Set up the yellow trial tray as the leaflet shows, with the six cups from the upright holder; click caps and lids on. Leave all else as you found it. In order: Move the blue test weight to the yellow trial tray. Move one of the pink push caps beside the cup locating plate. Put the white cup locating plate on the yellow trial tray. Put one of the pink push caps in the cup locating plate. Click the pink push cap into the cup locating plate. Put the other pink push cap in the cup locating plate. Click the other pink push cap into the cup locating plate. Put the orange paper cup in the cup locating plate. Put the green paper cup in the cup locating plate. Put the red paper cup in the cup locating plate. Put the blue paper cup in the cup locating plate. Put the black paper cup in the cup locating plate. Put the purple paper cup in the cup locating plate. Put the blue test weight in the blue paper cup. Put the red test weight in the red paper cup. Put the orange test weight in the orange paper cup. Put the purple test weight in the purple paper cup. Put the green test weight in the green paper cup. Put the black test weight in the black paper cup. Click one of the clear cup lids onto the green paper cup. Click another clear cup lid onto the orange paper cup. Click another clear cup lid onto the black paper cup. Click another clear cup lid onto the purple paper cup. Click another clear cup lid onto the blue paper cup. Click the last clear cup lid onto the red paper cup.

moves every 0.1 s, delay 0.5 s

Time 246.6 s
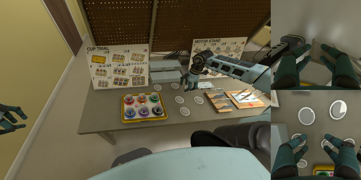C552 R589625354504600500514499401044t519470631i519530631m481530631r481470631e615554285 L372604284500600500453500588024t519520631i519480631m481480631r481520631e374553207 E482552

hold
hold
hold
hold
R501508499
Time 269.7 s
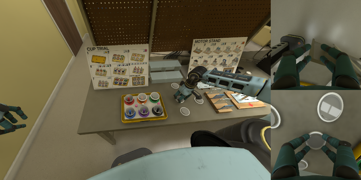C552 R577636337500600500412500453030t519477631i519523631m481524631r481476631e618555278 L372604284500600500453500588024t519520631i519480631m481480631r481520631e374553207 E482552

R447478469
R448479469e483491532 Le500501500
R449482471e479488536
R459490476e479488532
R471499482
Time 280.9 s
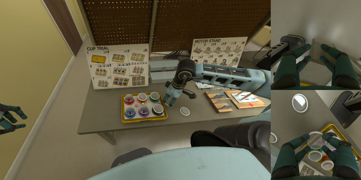C552 R546616320501600500437501422031t519477631i519524631m481524631r481476631e614553287 L372603284500600500453500588024t519520631i519480631m481480631r481520631e374554207 E482552

R478517492
hold
hold
hold
hold
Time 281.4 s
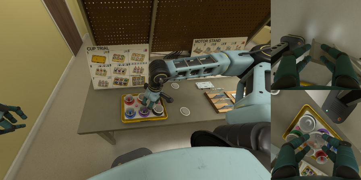C552 R519613313501600501434502425031t519477631i519524631m481524631r481476631e594545310 L372603284500600500453500588024t519520631i519480631m481480631r481520631e374553207 E482552

hold
hold
hold
hold
hold
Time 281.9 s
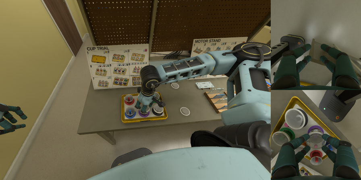C552 R513617311500600500434500425031t519477631i519524631m481524631r481476631e588547313 L372603284500600500453500588024t519520631i519480631m481480631r481520631e374553207 E482552

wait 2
R501505500
R501510500
R501513500
R501513499
R501511499
R501509499
R501507499
R501506499
R501504499
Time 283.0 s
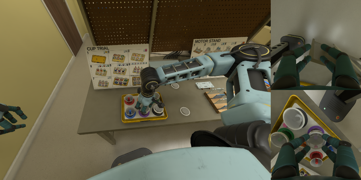C552 R513620312500600500434500425031t519477631i519524631m481524631r481476631e588548314 L372603284500600500453500588024t519520631i519480631m481480631r481520631e374553207 E482552

hold
R501502499500501500500
hold
hold
R501505499500500500500
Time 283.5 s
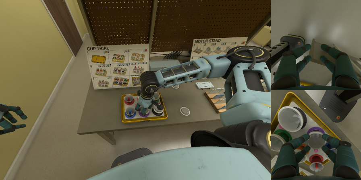C552 R513624312500600500434500425031t519477631i519524631m481524631r481477631e587550314 L372603284500600500453500588024t519520631i519480631m481480631r481520631e374553207 E482552

R501507499
R501509500
R501510500
hold
hold
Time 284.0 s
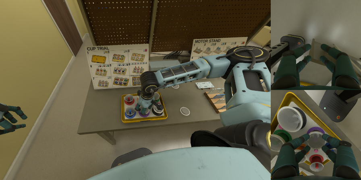C552 R513624312500600500433500426031t519477631i519524631m481524631r481476631e587550314 L372603284500600500453500588024t519520631i519480631m481480631r481520631e374554208 E482552

R502505500e497498501
R502502500 Le500500500
R502501500
hold
hold
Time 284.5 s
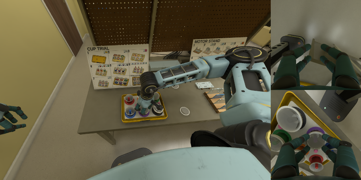C552 R513625312500600501433501426031t519477631i519524630m481524630r481476631e587550315 L372604284500600500453500588024t519520631i519480631m481480631r481520631e374554208 E482552

hold
hold
R501500499
R501499499t499504499i500492498m500492498r500509498
R501494499t499498500i500499500m500499500r500500499
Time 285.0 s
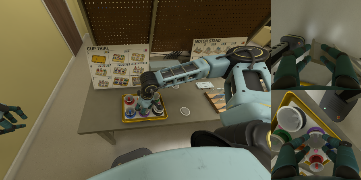C552 R513624312500600500433500426031t519477631i519524630m481524631r481476631e587550314 L372603284500600500453500588024t519520631i519480631m481480631r481520631e374554208 E482552

R502487500t499494500i500506500m500505500r500494500
R506476501t500493500m500506500r500493500
R513471504500499500500i500506500
R528476511500498500500r500497500e527491481
R542486517500497500500
R552497522500496500500
R557505522500496499500
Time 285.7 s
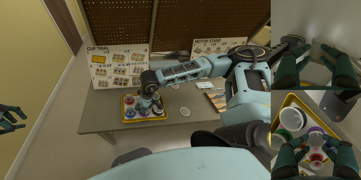C552 R513622312500600500433500426036t518473631i519526630m481526631r481474631e587549314 L372603284500600500453500588024t519520631i519480631m481480631r481520631e374553207 E482552

R560509519500496499500
R561510513500496499500
R561510506500495499500
R562510499500495499500
R562510493500495499500
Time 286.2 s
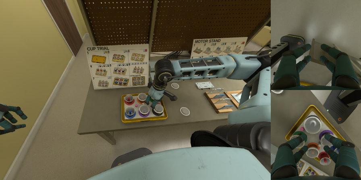C552 R530615319499600500437500423044t519470631i519530630m481530631r481470631e604548301 L372603284500600500453500588024t519520631i519480631m481480631r481520631e374553207 E482552

R561510487500496499500
R559512483500496498500e514514438
R556514483500497498500e509513441
R544516486500497499500
R530516490
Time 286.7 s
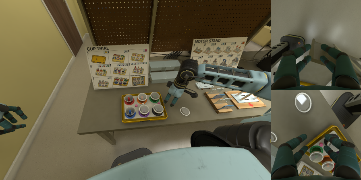C552 R554619322499600500442499419044t519470631i519530630m481530631r481470631e617554282 L372603284500600500453500588024t519520631i519480631m481480631r481520631e374553207 E482552

R516512494
hold
hold
hold
hold
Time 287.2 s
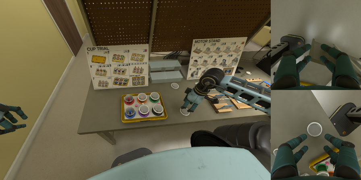C552 R577625317499600500446500416044t519470631i519530630m481530631r481470631e622560257 L372604284500600500453500588024t519520631i519480631m481480631r481520631e374554208 E482552

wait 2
R501508499
R501516499
R501523499
R501525499
R501523499501499500500
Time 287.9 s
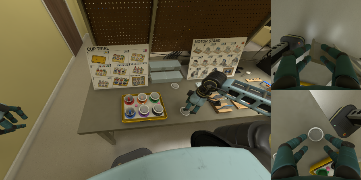C552 R580627316500600500447500415044t519470631i519530630m481530631r481470631e622560253 L372604284500600500453500588024t519520631i519480631m481480631r481520631e374554208 E482552

R501520498
R500512499
R500505499
hold
hold
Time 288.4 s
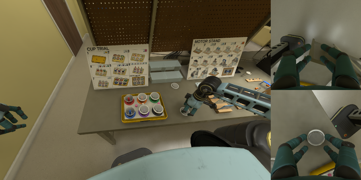C552 R580635316500600500447500415044t519470631i519530630m481530631r481470631e623559255 L372604284500600500453500588024t519520631i519480631m481480631r481520631e374554208 E482552

Rt500505500i500496500m500496500r500505500
hold
Rt500505500m500496500
Rt500505500i500496500m500496500r500504500
Rm500496500r500504500
Ri500496500m500496500r500504500
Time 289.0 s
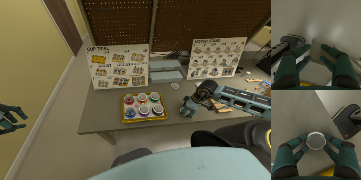C552 R580639315500600500447500415044t519470631i519530630m481530631r481470631e623558257 L372604284500600500453500588024t519520631i519480631m481480631r481520631e374554208 E482552

Ri500499500m500499500r500501500
Rt500504499i500495499m500494499r500506499
Rt500507498i500491498m500490497r500510497
R500497499i500490498m500488497r500511497e500504497
R500491499m500489497
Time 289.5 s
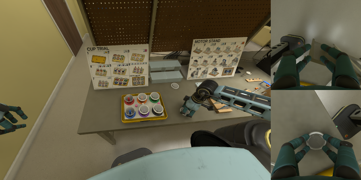C552 R580639315500600500447500415032t519477631i519525630m481525631r481475631e623558257 L372604284500600500453500588024t519520631i519480631m481480631r481520631e374554208 E482552

R499480500t500505499i500492498m500491498r500509498
R496469501
R485459503i500491498m500490498
R473455505t500506498i500490497m500489497r500511497
R458461508t500507498i500489497m500488497r500512497
R448472510t499508497i500488496m500487496r500513496
R440483512
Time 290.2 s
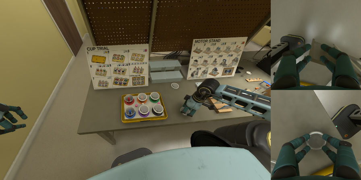C552 R580635316500600501447500415030t519478631i519524631m481525631r481476631e622559255 L372603284500600500453500588024t519520631i519480631m481480631r481520631e374554208 E482552

R437491511
R436494508i500488497
R435496504e465483564
R435496500e461482560
R436496496e455482555
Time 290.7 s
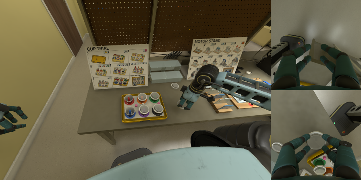C552 R567619318500600501447501415030t519478631i519524631m481525631r481476631e622557265 L372603284500600500453500588024t519520631i519480631m481480631r481520631e374554208 E482552

R436496491
R436496487500500501500
R437496482
R438496479
R439498477
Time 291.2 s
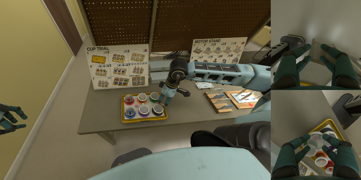C552 R536617322501600500447501415030t519478630i519524631m481525631r481476631e605549299 L372604284500600500453500588024t519520631i519480631m481480631r481520631e374554207 E482552

R442500478e440495522
R453506482
R467509487
R483509492
R493505496
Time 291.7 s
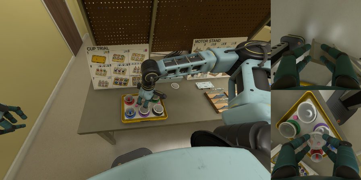C552 R511615316502600500447501415030t519478630i519524631m481525631r481476631e586545314 L372603284500600500453500588024t519520631i519480631m481480631r481520631e374553207 E482552

Rt500506498i500490497m500489497r500511497
Rt500505499i500492498m500491498r500509498
hold
hold
hold
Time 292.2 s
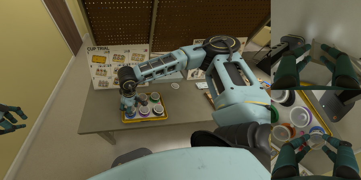C552 R493617310501600500447501415030t519478630i519524631m481525631r481476631e566545321 L372604284500600500453500588024t519520631i519480631m481480631r481520631e375553207 E482552

hold
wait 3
R502504500
R503509500
R504512500
R503512500
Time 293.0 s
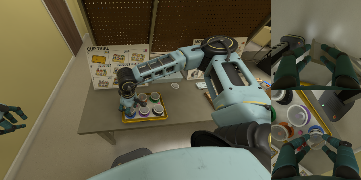C552 R492618309500600500447500415030t519478631i519524631m481525631r481476631e565545321 L372604284500600500453500588024t519520631i519480631m481480631r481520631e374553207 E482552

R502510500
R501509499
R501507499
R501506499
R501504500
hold
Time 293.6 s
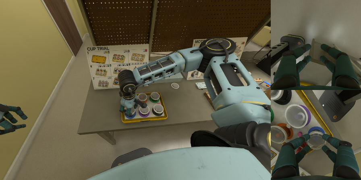C552 R493622310500600500447500415030t519478631i519524631m481525631r481476631e565547321 L372604284500600500453500588024t519520631i519480631m481480631r481520631e374553207 E482552

Rt500506498i500491497m500490497r500510497
Rt500507498i500489497m500488497r500511497
Rt499508498i500488497m500487496r500513496
R502502499
R502504499
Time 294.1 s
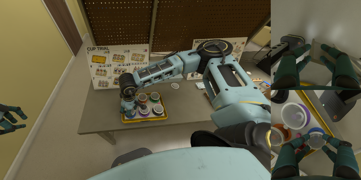C552 R492624310500600500447500415030t519478631i519524631m481525631r481476631e565549321 L372604284500600500453500588024t519520631i519480631m481480631r481520631e374554207 E482552

R502507499
R502509499
R501510500
R502509500
hold
R502505500
R502501500
hold
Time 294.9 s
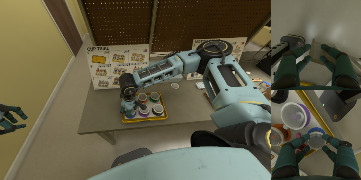C552 R492625310500600501447501415030t519478631i519524631m481525631r481476631e565549322 L372604284500600500453500588024t519520631i519480631m481480631r481520631e374554208 E482552

R502501499
hold
hold
hold
R501500499t500506498i500489497m500488497r500511497
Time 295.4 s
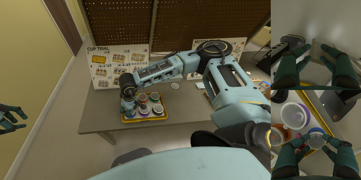C552 R492625310500600500447500415030t519478631i519524631m481525631r481476631e565549322 L372604284500600500453500588024t519520631i519480631m481480631r481520631e374554208 E482552

R501498499t500501500i500496499m500495499r500504499
R501492499t500494500i500503500m500502500r500496500
R503484500t500492500i500506500m500505500r500494500
R509474505500502500500t500492501i500507501m500506501r500493501
R518469511500505500500t500496500i500504500r500496500
R532476522500508500500i500502500m500502500r500498500
R545487531500511500500e545496485
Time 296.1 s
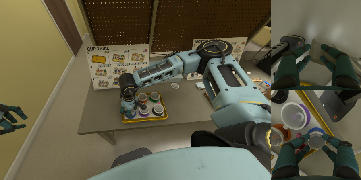C552 R493624310500600500447500415030t519478631i519524631m481525631r481476631e565549321 L372604284500600500453500588024t519520631i519480631m481480631r481520631e374553207 E482552

R554499537500513500500e551500480
R557504538500515500500
R557507538500517499500
R556507539500518499500
R556507539500519499500
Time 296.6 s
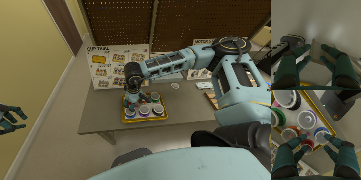C552 R500614315500600500442500419044t519470631i519530631m481530631r481470631e573545319 L372604284500600500453500588024t519520631i519480631m481480631r481520631e374553207 E482552

R557507539500519499500
R557507539501519499500
R557508539501519499500
R557508539501519499500e514504486
R557508539501519499500e509501490
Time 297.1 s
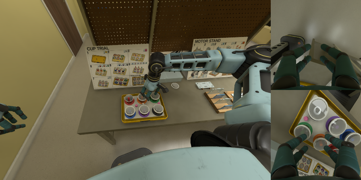C552 R524615332499600500424499435045t519469631i519530631m481530631r481470631e594546309 L372603284500600500453500588024t519520631i519480631m481480631r481520631e374553207 E482552

R557507539501518499500
R556507539501517499500
R556508539501515499500
R554510537501513499500
R544514530501510499500
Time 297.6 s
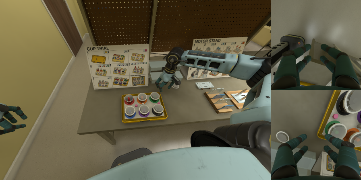C552 R548619349500600499409499459045t519469631i519530631m481530631r481470631e605550300 L372603284500600500453500588024t519520631i519480631m481480631r481520631e374554207 E482552

R531516521501507499500
R517512511
hold
R502501501
hold
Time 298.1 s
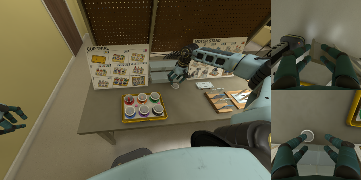C552 R572623366499600499402499482045t519469631i519530631m481530631r481470631e606551299 L372603284500600500453500588024t519520631i519480631m481480631r481520631e374553207 E482552

hold
hold
hold
R500507498
R501515498
R501523498
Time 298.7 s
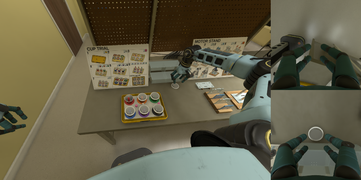C552 R578627371500600500401500486045t519469631i519530631m481530631r481470631e604552301 L372603284500600500453500588024t519520631i519480631m481480631r481520631e374553207 E482552

R501525498
R501524498
R501520498
R500512499
R500506499
hold
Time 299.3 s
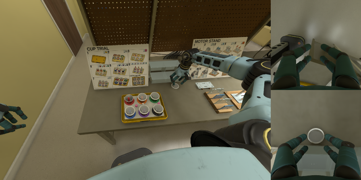C552 R578632370500600500401500486045t519469631i519530631m481530631r481470631e604554301 L372603284500600500453500588024t519520631i519480631m481480631r481520631e374553207 E482552

hold
hold
Rt500504500i500495500m500495500r500505500
hold
Rt500504500r500505500
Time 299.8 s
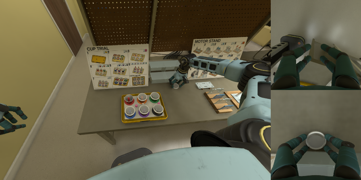C552 R579639370500600500401500486045t519469631i519530631m481530631r481470631e602556303 L372603284500600500453500588024t519520631i519480631m481480631r481520631e374553207 E482552

Rt500504500i500495500m500495500r500505500
Rt500504500r500505500
Rt500504500i500495500m500496500
Ri500495499m500496499r500505499
Rt500506499i500491498m500491498r500510498
Rt500508498i500487496m500486496r500514496
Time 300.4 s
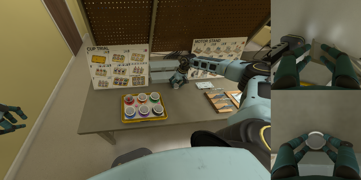C552 R579639370500600500401500486036t519474631i519526631m481526631r481474631e602556303 L372603284500600500453500588024t519520631i519480631m481480631r481520631e374553207 E482552

hold
R500498499
R500494499m500487496
R498485498500499501500
R493474496500498501500
R481469491500496500500e504488496 Le500501501
R465469484500493500500
R451474478500490500500
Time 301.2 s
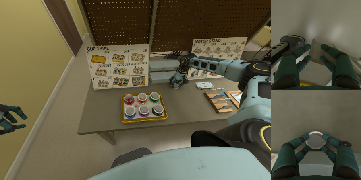C552 R579639370500600500401500486031t519476631i519524631m481524631r481476631e602556303 L372603284500600500453500588024t519520631i519480631m481480631r481520631e374553207 E482552

R443480475499488500500
R441484474499487500500
R440486473499486500500
R440486473500486501500
R440486472500485501500e481491516
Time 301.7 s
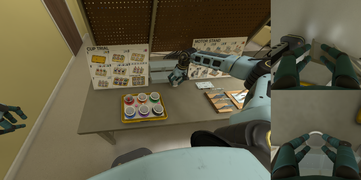C552 R570628367500600501402500480031t519476631i519524631m481524631r481476631e604552301 L372603284500600500453500588024t519520631i519480631m481480631r481520631e374554207 E482552

R440487472499485501500
R440487473499484500500
R440487473499484501500
R441486473499485501500
R441486473500485501500
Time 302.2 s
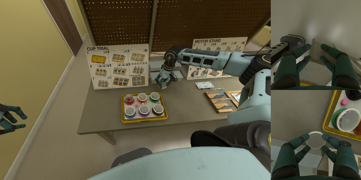C552 R544621356501600501408501461031t519476631i519524631m481524631r481476631e601550304 L372603284500600500453500588024t519520631i519480631m481480631r481520631e374554207 E482552

R441487473500486501500e456491519
R441491473500488501500e454491517
R442497473500489501500
R451506477500491501500
R466515484499493501500
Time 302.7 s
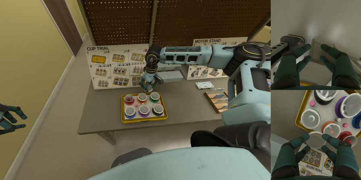C552 R518615344501600500420501440031t519476631i519524631m481524631r481476631e588546313 L372603284500600500453500588024t519520631i519480631m481480631r481520631e374554207 E482552

R482517491
R494512496
hold
hold
hold
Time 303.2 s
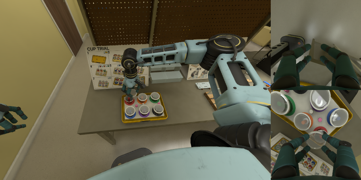C552 R493614333501600500431501427031t519476631i519524631m481524631r481476631e569544320 L372604284500600500453500588024t519520631i519480631m481480631r481520631e374554207 E482552

hold
hold
hold
hold
hold
hold
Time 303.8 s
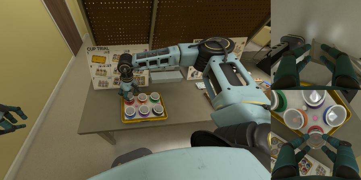C552 R490618332500600500433500426031t519476631i519524631m481524631r481476631e564546321 L372604284500600500453500588024t519520631i519480631m481480631r481520631e374554207 E482552

hold
R501504500
R501509500
R501513500
R501513499
R501511499
R501508499501500500500
R502507499
R501506499
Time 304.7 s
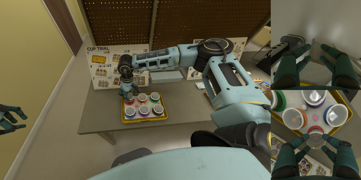C552 R490620332500600500433500426031t519476631i519524631m481524631r481476631e564547321 L372604284500600500453500588024t519520631i519480631m481480631r481520631e374554207 E482552

hold
hold
hold
R501504500
R501507500
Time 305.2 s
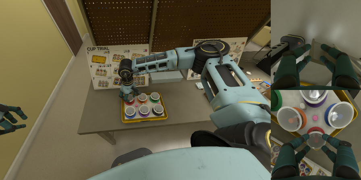C552 R490624332500600500433500426031t519476631i519524631m481524631r481476631e563549322 L372604284500600500453500588024t519520631i519480631m481480631r481520631e374554207 E482552

R501508500
R502510500
hold
R502508500
R502505500
R502501500
R502500499
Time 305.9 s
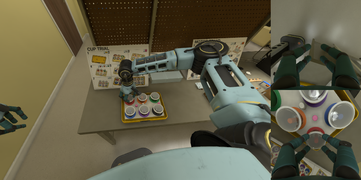C552 R490625332500600501433500426031t519476631i519524631m481523631r481476631e563550322 L372604284500600500453500588024t519520631i519480631m481480631r481520631e374554208 E482552

hold
hold
hold
R501500499t499506498i500489497m500489497r500511497
R501498500t499498499i500499499m500499499r500501499
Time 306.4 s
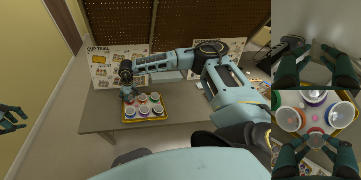C552 R490625332500600500433500426031t519476631i519524630m481523631r481476631e563549322 L372604284500600500453500588024t519520631i519480631m481480631r481520631e374554208 E482552

R501492500t499489500i500510500m500510500r500490500
R502483499t500486500i500514500m500515500r500486500
R509471494t500488501i500514501m500515501r500486501
R518463487t500494500m500508500r500492500
R531459480i500503500
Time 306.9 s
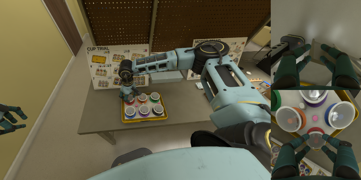C552 R490625332500600500433500426031t519476631i519524630m481523631r481476631e563549322 L372604284500600500453500588024t519520631i519480631m481480631r481520631e374554207 E482552

R540460473i500501500e541481486
R546461470e547482481
R546463469
R540469473
R531477479
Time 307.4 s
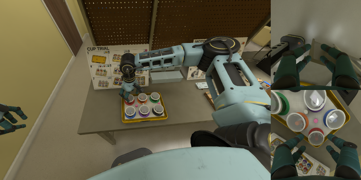C552 R493614329500600501433500426060t519462631i519538631m481538631r481462631e567546321 L372604284500600500453500588024t519520631i519480631m481480631r481520631e374554207 E482552

R518487487
R508494494
hold
hold
hold
